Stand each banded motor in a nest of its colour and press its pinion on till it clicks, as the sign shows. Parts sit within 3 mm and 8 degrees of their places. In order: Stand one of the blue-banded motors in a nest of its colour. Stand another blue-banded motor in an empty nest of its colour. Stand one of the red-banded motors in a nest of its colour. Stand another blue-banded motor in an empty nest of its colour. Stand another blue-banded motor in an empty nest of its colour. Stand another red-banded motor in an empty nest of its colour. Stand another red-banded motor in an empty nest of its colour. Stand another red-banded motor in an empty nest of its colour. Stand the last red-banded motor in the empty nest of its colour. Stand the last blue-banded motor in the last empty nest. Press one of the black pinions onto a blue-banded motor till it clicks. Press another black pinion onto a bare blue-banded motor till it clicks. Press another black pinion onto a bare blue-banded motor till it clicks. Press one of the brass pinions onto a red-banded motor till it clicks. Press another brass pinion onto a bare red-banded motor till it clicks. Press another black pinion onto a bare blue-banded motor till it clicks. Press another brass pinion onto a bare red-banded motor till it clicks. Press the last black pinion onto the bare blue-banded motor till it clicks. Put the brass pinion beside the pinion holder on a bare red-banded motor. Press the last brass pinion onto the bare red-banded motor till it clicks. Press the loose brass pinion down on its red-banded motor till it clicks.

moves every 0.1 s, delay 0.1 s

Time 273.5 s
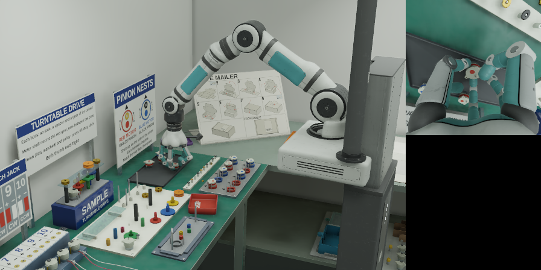C521 R471715741500600500421500439029t500479648i526492609m513519647r486519647l474492609e539582711

Rt500506496m496495497
hold
hold
R502493500
R502486500
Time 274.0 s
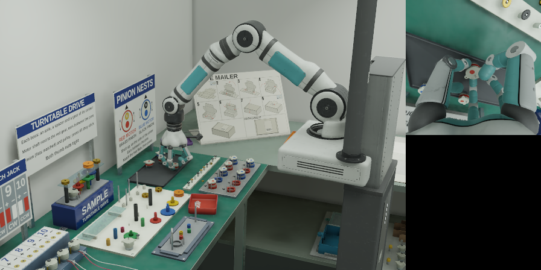C521 R471715741500600500421500439028t500479647i526492609m513518647r486518647l474492609e539581711

R502475499500501500500
R506469497500504500500
R517471491500510500500
R529479484500516500500
R538488478500519500500
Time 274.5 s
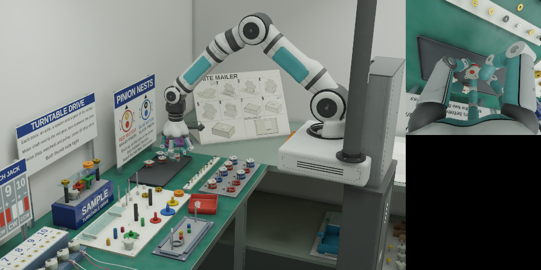C521 R476702738500600500415500447028t500479647i526492609m513518647r486518647l474492609e548570707

R544495474500520500500
R546499473499521500500
R546499473499521500500
R546499473500521499500
R546499473500521499500
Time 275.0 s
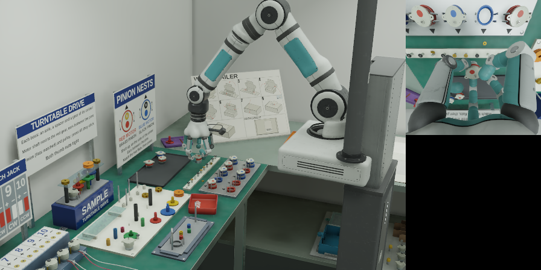C521 R499700725499600500401499483028t500479647i526492609m513518647r486518647l474492609e561558700

R545500473499521500500
R545499474499520500500
R543499475500520500500
R539500478500520499500
R530505483499518499500
